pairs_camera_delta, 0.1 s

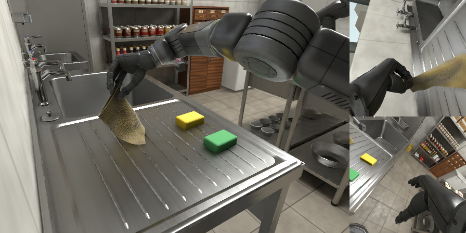R 403 -193 672, -2 90 44, -53 -38 76, 96, tips 15 -12 123, 21 106 124, 4 106 125, -13 107 122, -28 104 102. L -156 -63 629, -46 88 -16, 84 36 -40, 1, tips 15 -38 125, 21 -54 125, 4 -55 125, -13 -49 121, -27 -51 109. Camera 1281, 2 -90 -44

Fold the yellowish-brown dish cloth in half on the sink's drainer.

R: position x=+0 y=+0 z=+0 rotation rx=+0.0 ry=+0.0 rz=+0.1 | L: position x=+8 y=-27 z=+3 rotation rx=-7.1 ry=+5.8 rz=+5.1 grip=-1 thumb thumb_x=+0 thumb_y=-1 thumb_z=+0 index index_x=+0 index_y=+2 index_z=-1 middle middle_x=+0 middle_y=+0 middle_z=-1 ring ring_x=+0 ring_y=+0 ring_z=+1 little little_x=+0 little_y=+0 little_z=+0
